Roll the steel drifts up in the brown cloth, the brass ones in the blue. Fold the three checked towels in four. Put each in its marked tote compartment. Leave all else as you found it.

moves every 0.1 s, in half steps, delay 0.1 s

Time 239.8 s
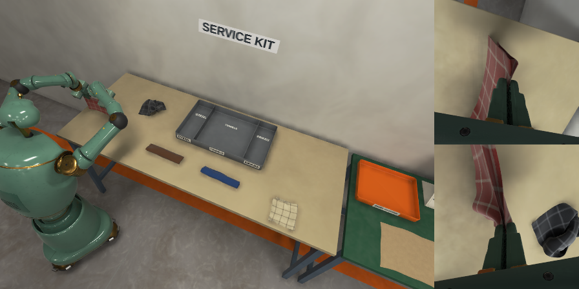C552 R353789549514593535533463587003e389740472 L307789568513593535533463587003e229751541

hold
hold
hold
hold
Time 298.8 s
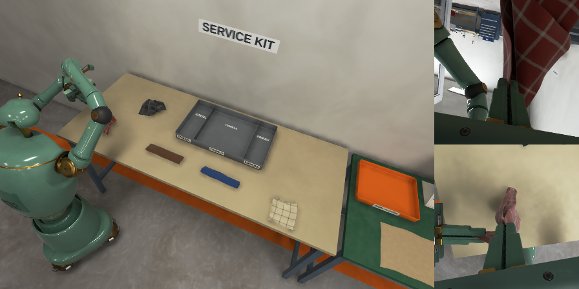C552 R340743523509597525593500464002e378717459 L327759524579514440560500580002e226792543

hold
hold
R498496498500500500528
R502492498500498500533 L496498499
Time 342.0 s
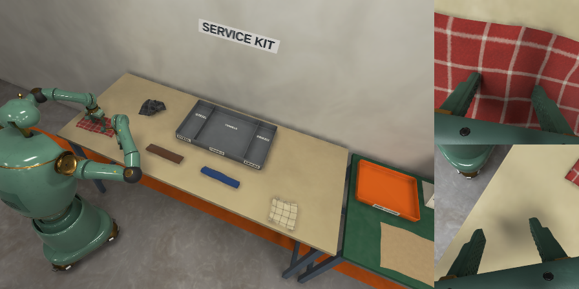C552 R377796479475596510462481590060e414767410 L323821538500600500405500532070e250764540

hold
hold
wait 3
R500498502
hold
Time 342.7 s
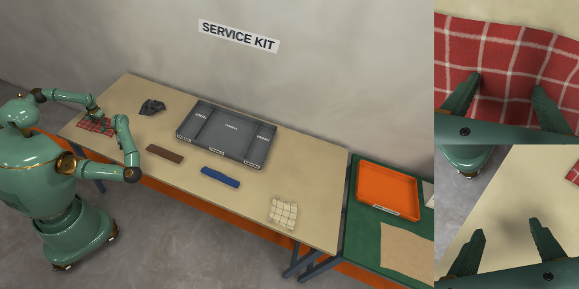C552 R377796478475596510462481590060e414767410 L323821538500600500405500532070e250765540

hold
hold
L500506498502500500494
hold
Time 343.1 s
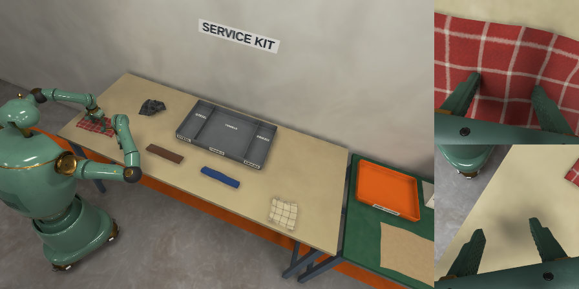C552 R377796479475596510462481590060e414766410 L323821538500600500405501532069e250765540

L498504500500500502500
hold
L498506500500500502496
hold
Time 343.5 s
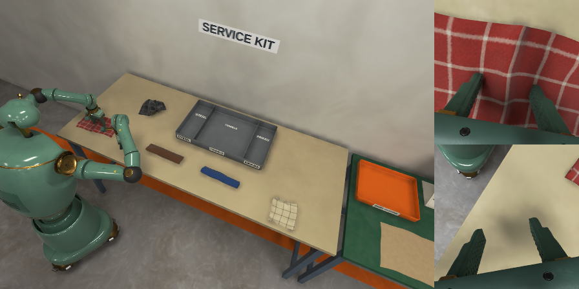C552 R377796479475596510462481590060e414766410 L323821538500600500405500532061e250765540

hold
hold
L498504500500500500496
hold
hold
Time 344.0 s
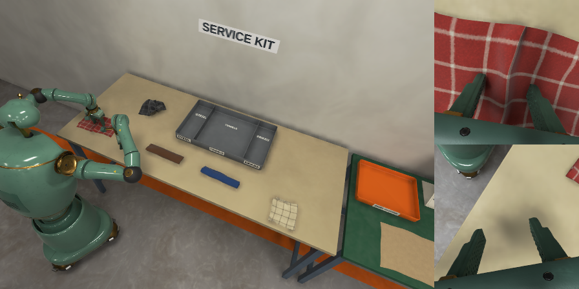C552 R377796479475596510462481590060e414766410 L323821538501600500405501532057e250765540

L498504500502500502500
L498506500502500502495
hold
hold
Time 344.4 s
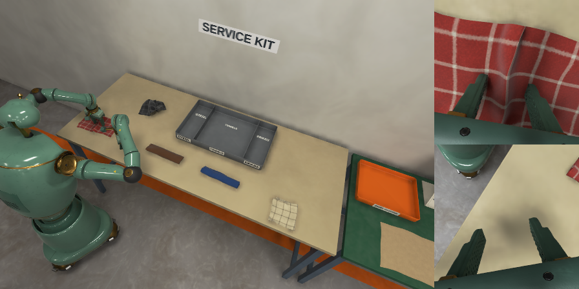C552 R377796479475596510462481590060e414766410 L323821538500600500405500532052e250764540

hold
L498506500500500502495
hold
hold
hold
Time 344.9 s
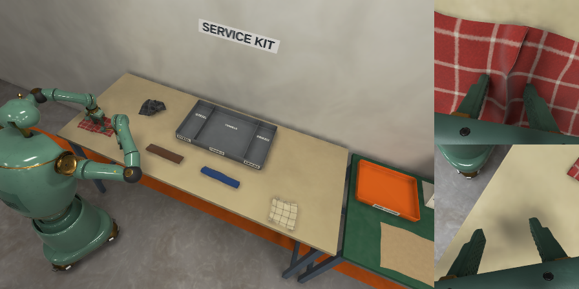C552 R377796479475596510462481590060e414766410 L323821538500600500405500532047e250764540

L498506500500500500496
hold
hold
hold
L498504500500500502495
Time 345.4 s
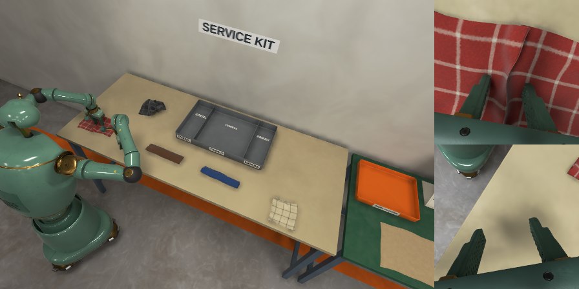C552 R377796479475596510462481590060e414766410 L323821538501600500405501531043e250765540

hold
hold
hold
L500506500502500500496
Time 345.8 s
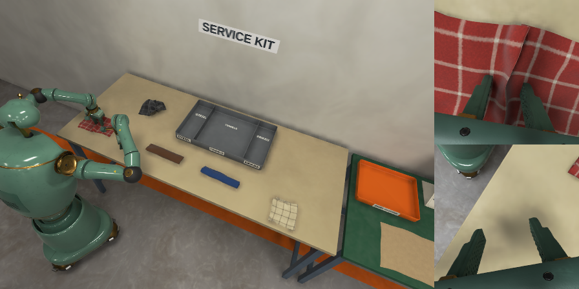C552 R377796479475596510462481590060e414766410 L323821538500600500405500531039e250764540

hold
hold
hold
L498506500500500502495
hold
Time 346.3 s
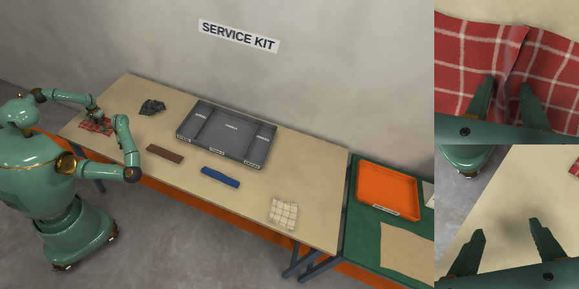C552 R377796479475596510462481590060e414766410 L323821538500600500405500532035e250764540

hold
hold
L498506500500500500495
hold
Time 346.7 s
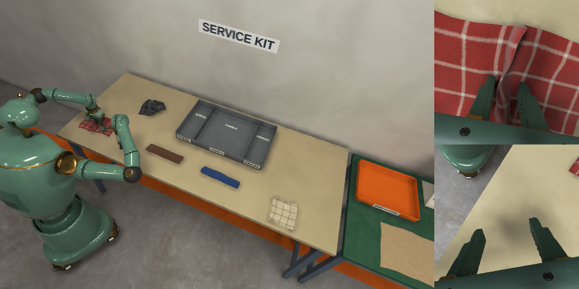C552 R377796479475596510462481590060e414766410 L323821538500600500405500531025e250764540

hold
hold
L498504500500500502496
hold
hold
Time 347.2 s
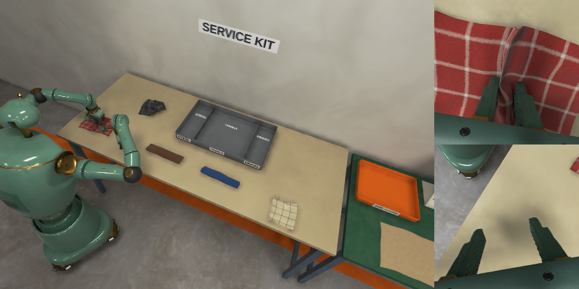C552 R377796479475596510462481590060e414766410 L323821538500600500405500531022e250764540

hold
L500506500500500500495
hold
hold
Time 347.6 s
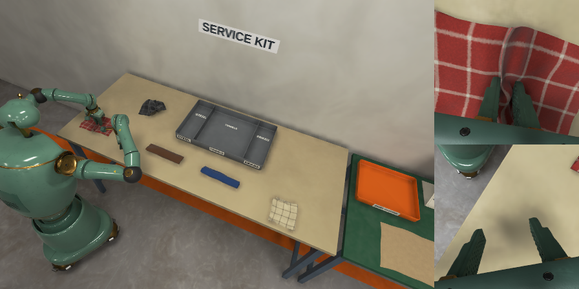C552 R377796479476596510462481590060e414766410 L323821538500600500405500531017e250764540

hold
L498504500500500500495
hold
hold
hold
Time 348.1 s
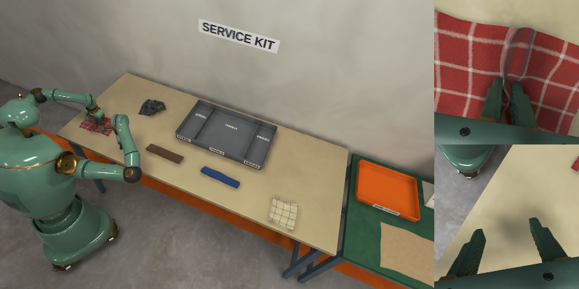C552 R377796479475596510462481590060e414766410 L323821538500600500405500531013e250764540

L500506500500500502496
hold
hold
hold
